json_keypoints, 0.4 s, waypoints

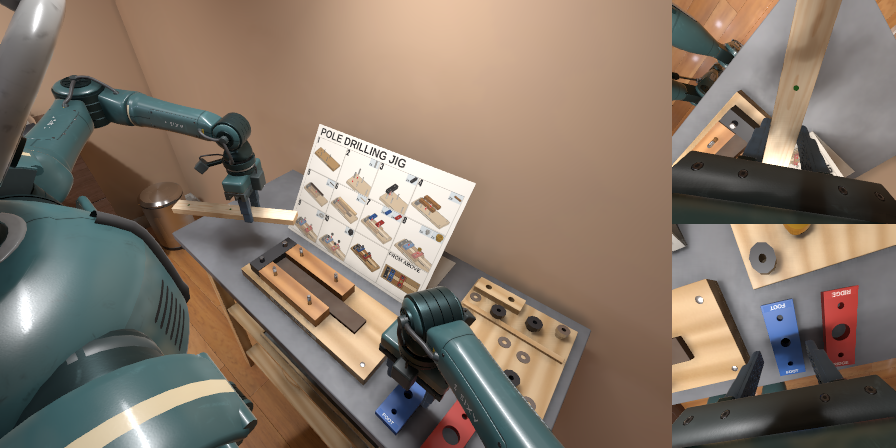R 362 -258 54, 0 0 -100, -2 -100 0, 59. L 408 245 125, 0 0 -100, 83 55 0, 37. Base. Camera 120 -338 618, 53 53 -66, 70 -72 -2
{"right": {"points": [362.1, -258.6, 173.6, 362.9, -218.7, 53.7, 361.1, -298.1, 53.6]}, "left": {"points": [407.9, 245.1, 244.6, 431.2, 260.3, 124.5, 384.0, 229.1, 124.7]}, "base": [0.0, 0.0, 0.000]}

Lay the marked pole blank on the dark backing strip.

{"right": {"points": [362.2, -258.7, 173.6, 363.0, -218.7, 53.7, 361.1, -298.2, 53.5]}, "left": {"points": [376.0, 106.2, 239.4, 385.5, 107.0, 119.3, 365.5, 104.4, 119.4]}}
